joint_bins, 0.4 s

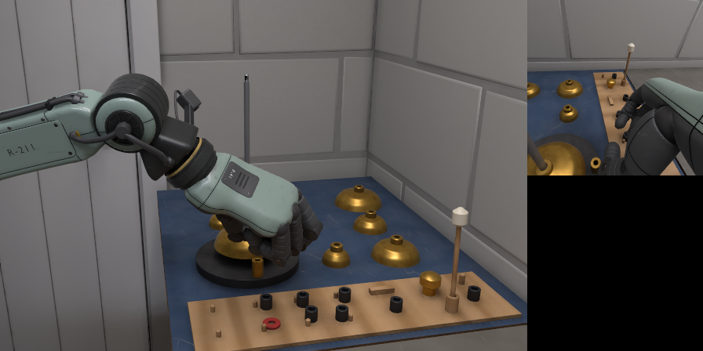R joints 20 0 105 13 -62 23, 605 -102 73, 26 37 -89, 82 -58 0, 13, tips 23 34 129, 24 79 130, 8 52 88, -13 49 78. Torso joints 771. Base. Camera 410 -749 400, 26 91 -32, 96 -27 0

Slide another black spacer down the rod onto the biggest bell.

141 159 82 126 150 143 28 128 128 128 128 128 128 128 128 128 128 128 129 128 128 128 128
